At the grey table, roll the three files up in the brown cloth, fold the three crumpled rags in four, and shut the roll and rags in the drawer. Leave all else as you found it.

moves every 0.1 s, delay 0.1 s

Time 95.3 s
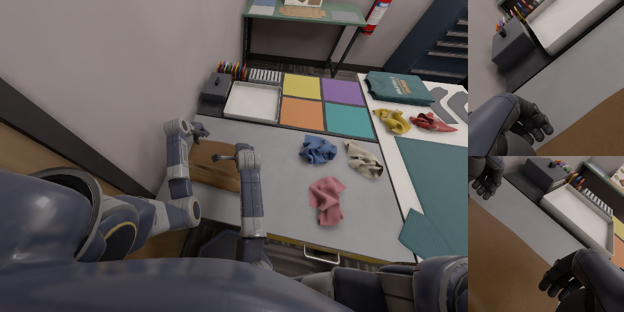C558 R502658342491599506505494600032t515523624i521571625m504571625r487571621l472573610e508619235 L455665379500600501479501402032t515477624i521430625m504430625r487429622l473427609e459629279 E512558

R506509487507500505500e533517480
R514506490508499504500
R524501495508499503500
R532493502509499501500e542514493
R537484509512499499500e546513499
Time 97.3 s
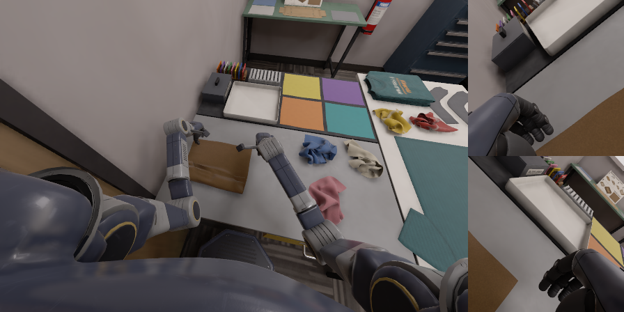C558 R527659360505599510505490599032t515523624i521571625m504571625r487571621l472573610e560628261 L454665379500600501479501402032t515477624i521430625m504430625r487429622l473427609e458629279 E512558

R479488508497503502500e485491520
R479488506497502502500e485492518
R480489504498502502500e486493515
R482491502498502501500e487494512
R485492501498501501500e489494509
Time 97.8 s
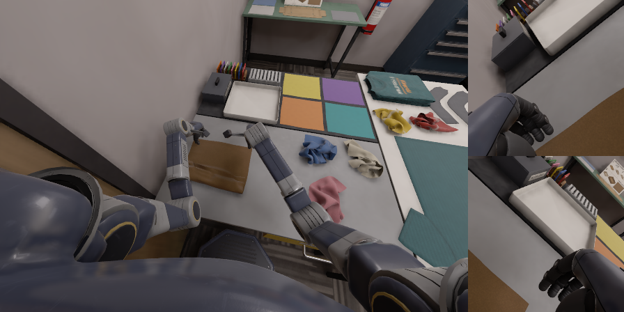C558 R516653365502600504511496599032t515523624i521571625m504571625r487571621l472573610e552623271 L454665379500600501479501402032t515477624i521430625m504430625r487429622l473427609e458629279 E512558

R488493500499501502500e491495506
R492495499
R496497499
hold
hold
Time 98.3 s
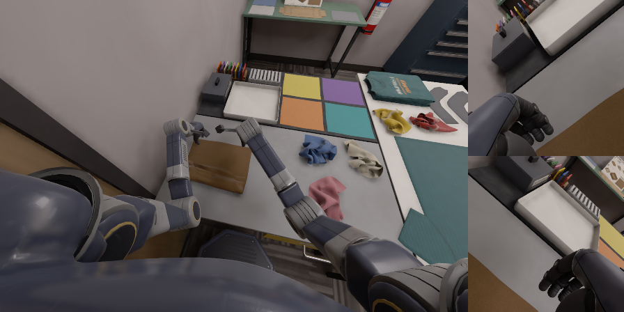C558 R510650365500600502513498599032t515523624i521571625m504571625r487571621l472573610e548621274 L454665379500600501479501402032t515477624i521430625m504430625r487429622l473427609e458629279 E512558

R501501499
R501504499 L500500499
R501508500 L500501500
R500516502 L500502500
R500523503499500500500 L501503500
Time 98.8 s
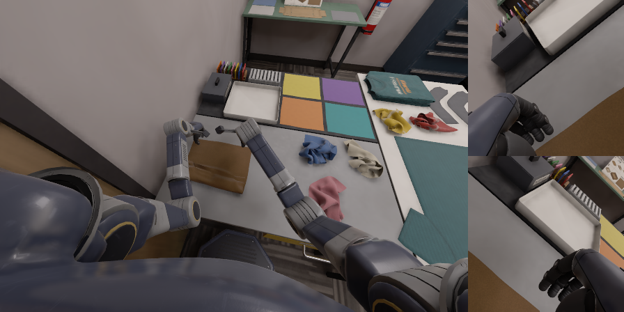C558 R510652365500600502513498599032t515523624i521571625m504571625r487571621l472573610e548622274 L454665379500600501479501402032t515477624i521430625m504430625r487429622l473427609e458629279 E512558

R500528503 L501505500
R500530504 L501507500
R500527502 L500508500
R500521501 L500508500
R500515500 L501507500
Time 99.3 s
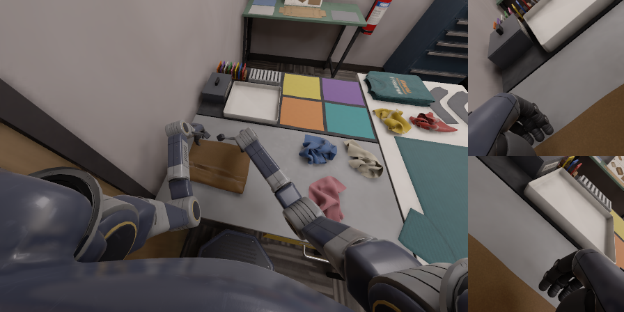C558 R509667368500600501513499599032t515523624i521571625m504571625r487571621l472573610e547622273 L454669380500600501479501402032t515477624i521430625m504430625r487429622l473427609e458629279 E512558

R500510499 L501507499
R500505499 L501504499
R501502499 L500502499
hold
R501500499
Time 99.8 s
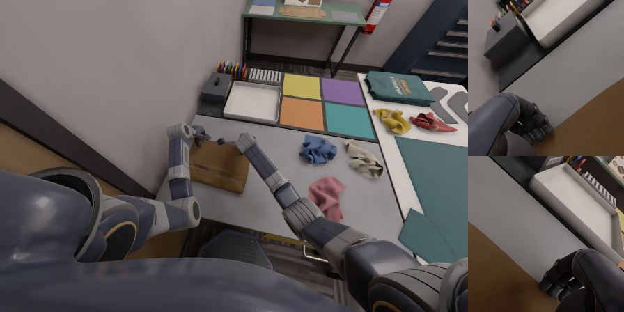C558 R509673368500600501512499599032t515523624i521571625m504571625r487571621l472573610e547622273 L455672380500600501479501402032t515477624i521430625m504430625r487429622l473427609e458629278 E512558

hold
hold
L501500499
R500500499 L501501499
R500501499 L501502499
R500501500 L500503499
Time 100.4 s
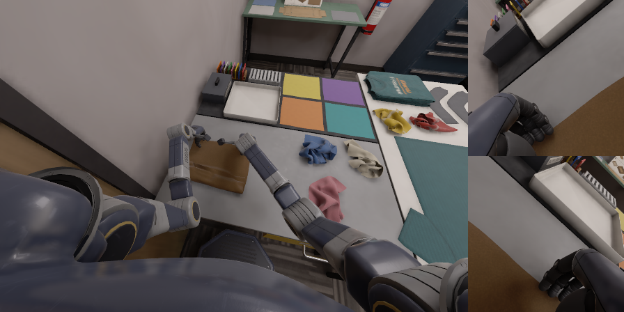C558 R509673368500600501513499599032t515523624i521571625m504571625r487571621l472573610e547622273 L455673380500600501479501402032t515477624i521430625m504430625r487429622l473427609e458629278 E512558

R501502499 L500503499
R501503499 L500504499
R501503499500500500500
hold
R501504499
Rt500500501
hold
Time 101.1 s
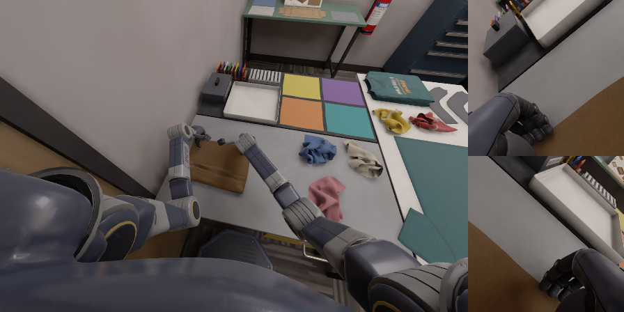C558 R509673369500600502512498599033t515523624i521570625m504570625r487571621l472573610e547622274 L455673381500600501479501402032t515477624i521430625m504430625r487429622l473427609e458629280 E512558

hold
Rt501500500
Rt501506500i500496500m500496500r500496500l500497500 Lt500496500i500504500m500504500r500504500l500504500
R501504499i500495500m500495500r500495500l500496500 Lt500495500r500505500l500505500
Rt500506500i500495500m500495500r500495500l500496500 Li500505500m500504500r500505500l500505500
R501503499t500506500i500495500m500495500r500495500l500495500 Lt500495500i500505500m500504500r500505500l500505500
Rt500506500i500495500m500495500r500495500l500494500 Li500505500m500504500r500505500l500505500
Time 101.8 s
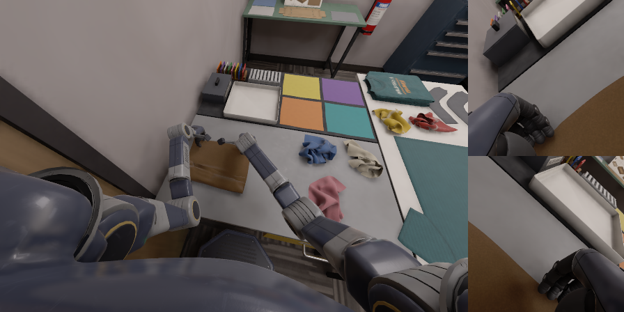C558 R509673369500600501512499599024t515527625i521566625m504566625r487566622l472569610e547622274 L455673381500600501479501402026t515474624i521434625m504434625r487434622l472431609e458629280 E512558

Rt500507500i500495500m500495500r500495500l500494500 Lt500496500i500505500m500505500r500505500l500505500
Rt500507499i500495500m500494500r500495500l500494500 L500505498t500495500i500505500m500505500r500505500l500505500
Rt500507499i500495500m500494500r500495500l500494500 Lt500495500i500505500m500505500r500505500l500505500
Rt501507500i500495500m500494500r500495500l500493500 L500504498t500495500i500505500m500505500r500505500l500505500
R501503499i500495500m500494500r500495500l500493499 Lt500494500i500505500m500505500r500505500l500505500
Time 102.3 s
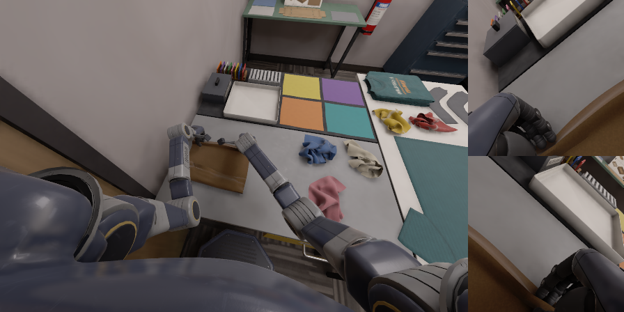C558 R509673369500600501512499599008t515535625i521558625m504557626r487558622l472560610e547622274 L455673381500600502479502402014t515470625i521441626m504441625r487442622l472440609e458629279 E512558

R501504499t500506500i500495500m500494500r500495500l501493499 Lt501494500i500506500m500505500r500505500l500505500
Rt500508499i500494499m500494499r500495500l501494500 Lt501493500i500506500m500505500r500506500l500505500
Ri500494499m500495499r500495500 Lt501493500i500506499m500505500r500506500l501505500
Rt500505498i500496499m500499499r500495500 L500505499t500493499i500506498m500505500r500505500l501505500
Rt502519493i499490496m501495497 Lt501491497m500502499
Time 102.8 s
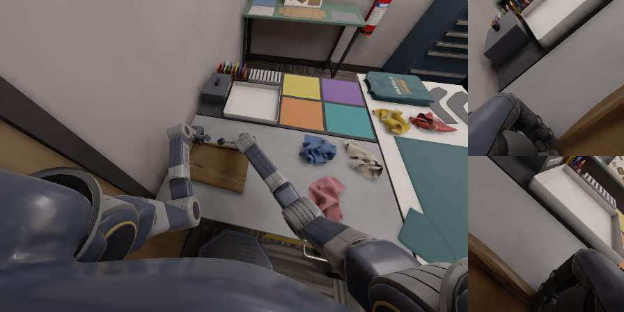C558 R509673369500600502512498599000t515539626i521552626m504550626r487550622l472550610e547622274 L455673381500600502479502402000t515464625i521449626m504449625r487450622l472448609e458629280 E512558

R501504498t504533485i498483492m501491495 L500505499t503476491i498513495m501505497
Rt506543478i498479490m501488494 Lt505463482i497520491m501508495
L500504499t505460479i497523489m501510495
hold
Lt506459478
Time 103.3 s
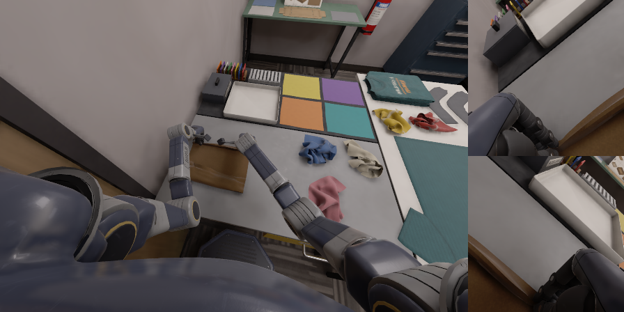C558 R509673369500600502512498599000t515541625i521551626m504548625r487547622l473549609e547622274 L455673381500600502479502402000t515463625i521450625m505452625r487453622l473451609e458629279 E512558

Ri498478489 Li497522489
hold
hold
R502504499
hold
hold
R502503499
hold
hold
hold
R502504499
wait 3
R502503499 L501503499
R502501500500500500500 L501502500501500500500
R503499502502500500500 L501499501
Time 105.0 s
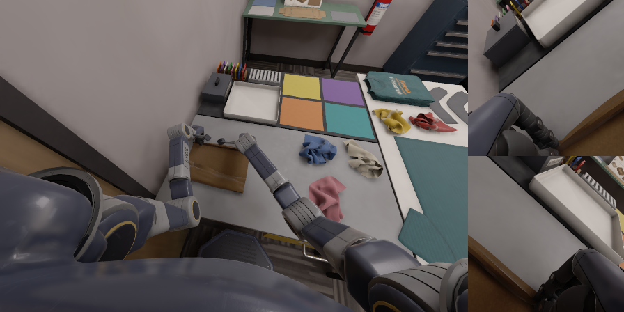C558 R509673369500600502512498599000t515541625i521552626m504549625r487547622l473549609e547622274 L455673381500600502479502402000t515463625i521450626m507451625r487453622l473451609e458629279 E512558

R503496504 L501496502502500499500
R502493505503500499500 L501492503503500499500
R502490507504500499500 L501490504504500499500
R502491507504500500500 L501491505504500500500
R503492508503500500500 L501492505503500500500
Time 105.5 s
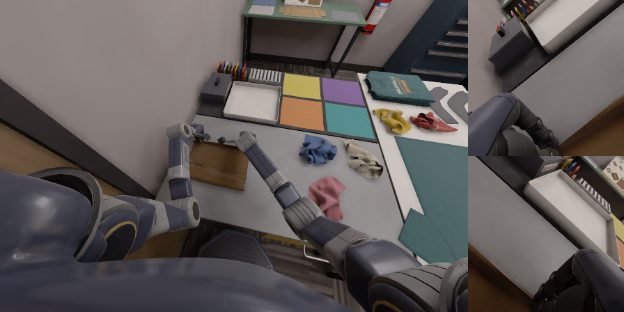C558 R510670371501600506512494599000t515542625i521552626m504549625r487547622l473549609e547622273 L455670382502600506479506402000t515463625i521450626m507451625r487453622l473451609e458629278 E512558

R503494509503500500500 L502493506503500499500
R503495510503500500500 L502494508503500499500
R503495509503500499500 L502495508503500499500
R503494509503500499500 L502495507503500500500
R503495508503500500500 L502495505503500500500
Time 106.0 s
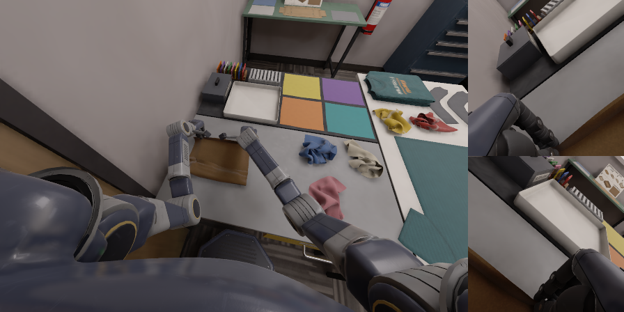C558 R511667377501599512512488599000t515542625i521552626m504549625r487547622l473549609e547620276 L456667387503599511479512403000t515463625i521450626m507451625r487453622l473451609e458629280 E512558

R503496507 L502495505503500500500
R502497504502500500500 L501497503
R501498502 L501498501501500500500
R501499501
L500499500
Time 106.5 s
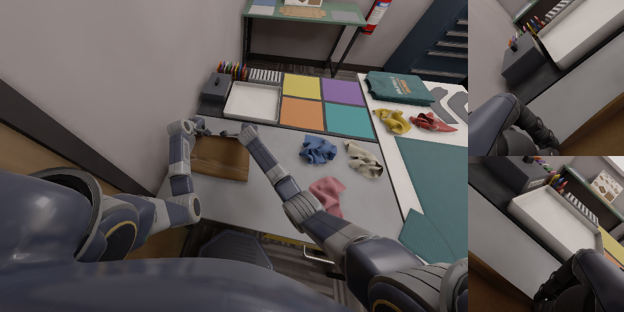C558 R512666380502599515512485598000t515541625i521552626m504549625r487547622l473549609e547619277 L457666389503599515479515403000t515463625i521450626m507451625r487453622l473451609e459628281 E512558

hold
hold
hold
R500497497 L500497497
R500494495 L500494495
R499488492 L500490493
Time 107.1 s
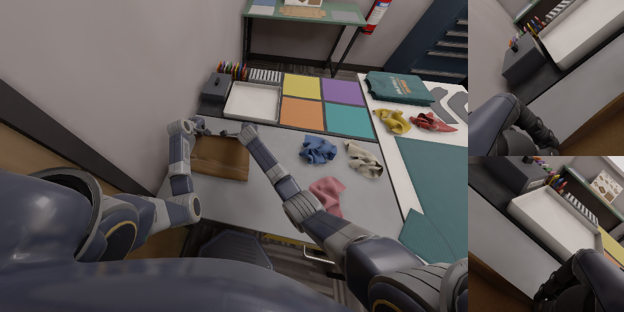C558 R512665381502599515512485598000t515542625i521552626m504549625r487547622l473549609e547619277 L457665389503599515479516403000t515463625i521450626m507451625r487453622l473451609e459628281 E512558

R499484489499500500500 L499486491499500500500
R498481486 L499482488
R498479485 L498481487499500500500
R498478484499500500500 L498481485
R497478482 L498481484499500500500
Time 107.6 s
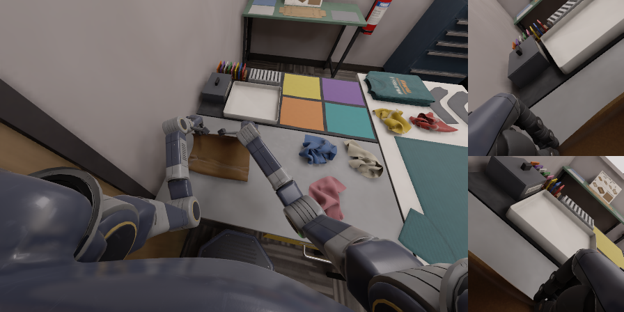C558 R511656375501599515512485598000t515542625i521552626m504549625r487547622l473549609e548621274 L456657384503599514479515403000t515463625i521450626m507451625r487453622l473451609e458629278 E512558

R497479481499500500500 L497482483
R497481481498500500500 L497483482498500500500
R497483480 L497485481
R496484479499500500500 L497486481
R496486477498500500500 L496488479499500501500
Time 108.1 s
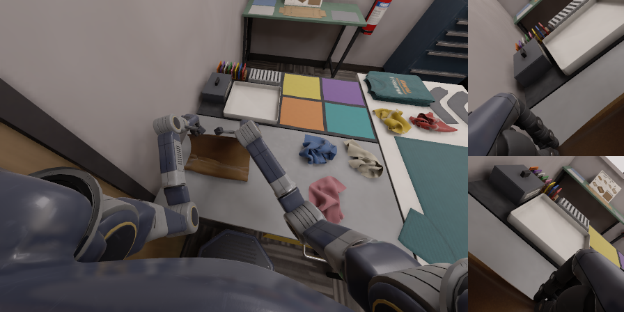C558 R509645365501599513512487598000t515542625i521552626m504549625r487547622l473549609e548623271 L454648375503599512479513403000t515463625i521450626m507451625r487453622l473451609e457631274 E512558

R496488475 L496489479498500501500
R496489475499500500500 L497491479498500500500
R496490475498500500500 L496491478498500500500
R495490475 L496491478
R495490475498500500500 L496491478498500500500
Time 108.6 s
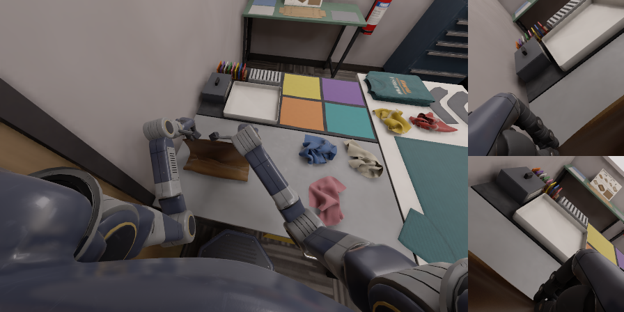C558 R507639352501600510512490599000t515542625i521552626m504549625r487547622l473549609e548626266 L452642364502599510479510403000t515463625i521450626m507451625r487453622l473451609e455632268 E512558

R496491475 L496492478
R496493475498500500500 L496493478498500500500
R496497475 L496496478
R496500475498500500500 L496500478498501501500
R496505475 L496504478
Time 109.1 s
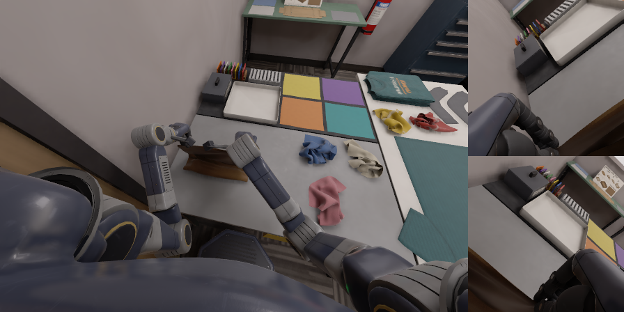C558 R504635338501600507512493599000t515542625i521552626m504549625r487547622l473549609e547628261 L449639352502600507479507402000t515463625i521450626m507451625r487453622l473451609e453633261 E512558

R496508476498500500500 L497507478498500500500
R496509475497500500500 L496508478498500500500
R495510475 L496509478498500501500
R496510475498500500500 L496509478498500501500
R496510475498500500500 L497508478498500500500
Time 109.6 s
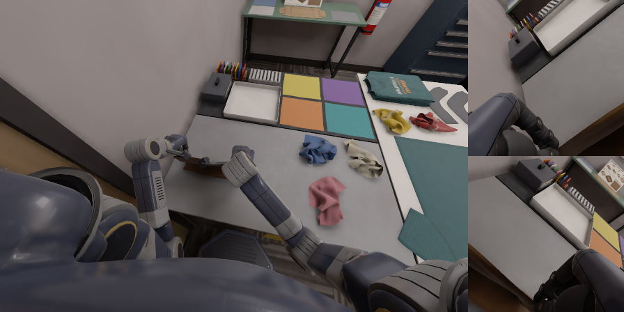C558 R501639325500600503512496599000t515542625i521552626m504549625r487547622l473549609e548631253 L447643340501600503479504402000t515463625i521450626m507451625r487453622l473451609e449633249 E512558

R496511476498500500500 L497510479498500500500
R496513478498500500500 L496512481498500501500
R497516481498500500500 L497514483
R498519483498500500500 L498517485499500500500
R498521484498500500500 L498519486498500500500
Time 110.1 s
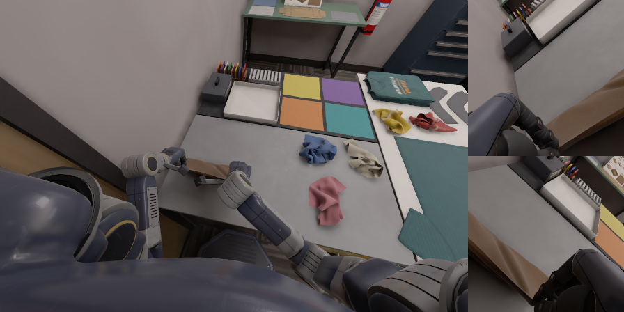C558 R498646313500600500513500599000t515542625i521552626m504549625r487547622l473549609e551632245 L445649329500600500479500402000t515463625i521450626m507451625r487453622l473451609e445630235 E512558

R498522486 L498520487e491492481
R499522488499500500500 L498520489499500500500
R498522488 L498519489499500500500
R499519490499500501500 L499516491
R500517492 L499514494
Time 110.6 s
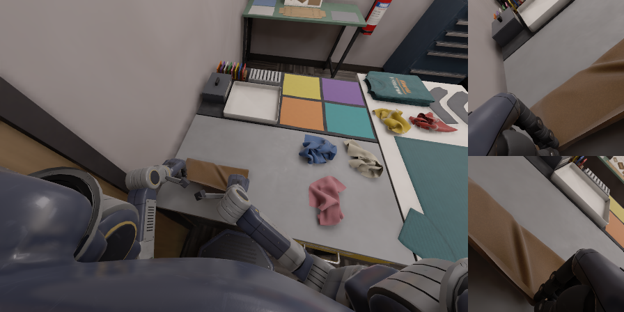C558 R497659306500600497513503599000t515542625i521552626m504549625r487547622l473549609e554633236 L443660323500600497479497402000t515463625i521450626m507451625r487453622l473451609e441625225 E512558

R500515494 L500513495500500501500
R500513496 L500512496
R500512497 L499511497
R500512497 L500510498
R500511497 L500509498
